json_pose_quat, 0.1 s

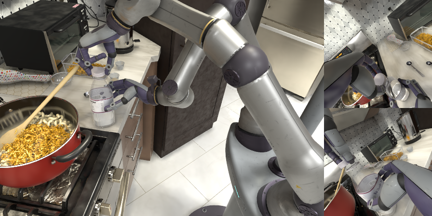R 591 -104 89, 88 33 -35, 35 -94 1, 61, tips 17 9 137, 26 88 138, 5 87 138, -15 85 134. L 602 -96 207, 4 4 -100, -100 4 -4, 33, tips 17 -27 137, 25 -77 137, 5 -76 139, -11 -27 70. Camera 432 522 579, -3 -77 -64, -100 0 6
{"right": {"position": [0.591, -0.104, 0.089], "rotation": [0.099, -0.808, -0.150, -0.561], "gripper": 0.061, "thumb": [0.017, 0.009, 0.137], "index": [0.026, 0.088, 0.138], "middle": [0.005, 0.087, 0.138], "ring": [-0.015, 0.085, 0.134]}, "left": {"position": [0.602, -0.096, 0.207], "rotation": [0.028, -0.691, 0.722, 0.002], "gripper": 0.033, "thumb": [0.017, -0.027, 0.137], "index": [0.025, -0.077, 0.137], "middle": [0.005, -0.076, 0.139], "ring": [-0.011, -0.027, 0.070]}}

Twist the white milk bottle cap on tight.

{"right": {"position": [0.592, -0.103, 0.089], "rotation": [0.099, -0.808, -0.149, -0.561], "gripper": 0.047, "thumb": [0.019, 0.021, 0.137], "index": [0.027, 0.081, 0.138], "middle": [0.005, 0.082, 0.136], "ring": [-0.016, 0.084, 0.134]}, "left": {"position": [0.602, -0.096, 0.209], "rotation": [0.031, -0.679, 0.734, -0.002], "gripper": 0.018, "thumb": [0.020, -0.050, 0.131], "index": [0.024, -0.065, 0.134], "middle": [0.005, -0.063, 0.134], "ring": [-0.011, -0.027, 0.071]}}
